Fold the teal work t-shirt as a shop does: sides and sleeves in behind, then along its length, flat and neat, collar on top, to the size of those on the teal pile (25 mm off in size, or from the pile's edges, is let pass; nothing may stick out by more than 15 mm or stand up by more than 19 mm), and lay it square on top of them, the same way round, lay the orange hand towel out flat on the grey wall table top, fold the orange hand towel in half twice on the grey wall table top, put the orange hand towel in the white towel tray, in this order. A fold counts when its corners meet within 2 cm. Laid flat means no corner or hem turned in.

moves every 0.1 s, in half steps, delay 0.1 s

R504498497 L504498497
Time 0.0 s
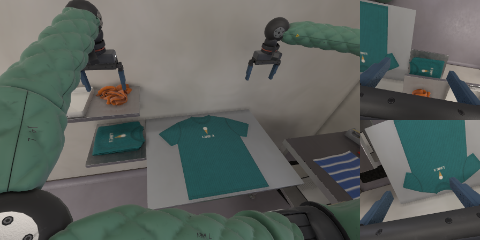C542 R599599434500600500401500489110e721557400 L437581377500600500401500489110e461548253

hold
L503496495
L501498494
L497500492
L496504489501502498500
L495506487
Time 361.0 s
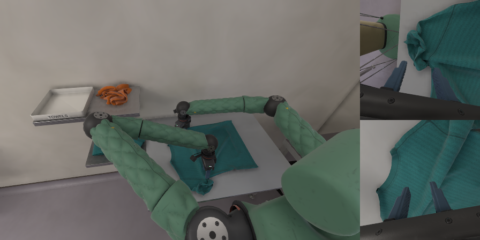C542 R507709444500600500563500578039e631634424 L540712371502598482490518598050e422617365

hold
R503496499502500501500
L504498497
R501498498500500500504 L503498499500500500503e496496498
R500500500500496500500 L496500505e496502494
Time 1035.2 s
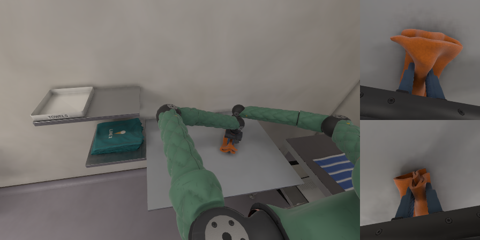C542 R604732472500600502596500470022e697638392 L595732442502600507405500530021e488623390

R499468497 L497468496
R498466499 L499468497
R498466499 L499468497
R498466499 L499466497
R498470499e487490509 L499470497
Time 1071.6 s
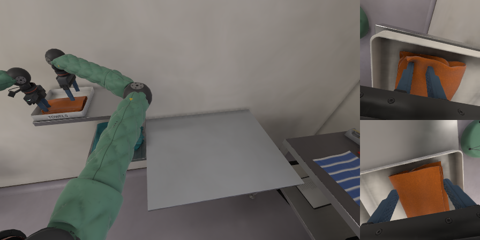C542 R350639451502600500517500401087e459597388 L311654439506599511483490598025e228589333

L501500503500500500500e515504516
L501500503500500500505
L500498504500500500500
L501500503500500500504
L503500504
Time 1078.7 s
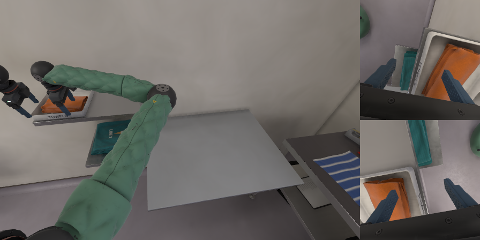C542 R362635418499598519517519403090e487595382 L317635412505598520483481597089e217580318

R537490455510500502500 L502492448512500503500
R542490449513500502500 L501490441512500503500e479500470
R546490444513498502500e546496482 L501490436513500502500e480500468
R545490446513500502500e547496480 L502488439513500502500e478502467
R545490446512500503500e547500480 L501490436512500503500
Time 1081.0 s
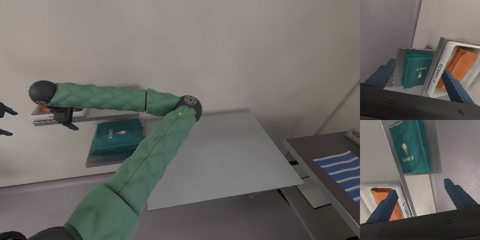C542 R383631392495591541516541410090e510602373 L316631383501591541484459590089e205580299

done
